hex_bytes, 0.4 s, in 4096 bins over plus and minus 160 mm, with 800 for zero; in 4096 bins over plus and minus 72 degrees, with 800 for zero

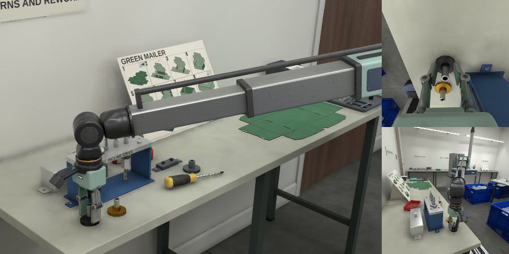R -217 775 1305, 0 100 0, -73 1 68, 36. Camera 1581, 2 38 93, 100 -5 0

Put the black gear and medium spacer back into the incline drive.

802801806800800800D41
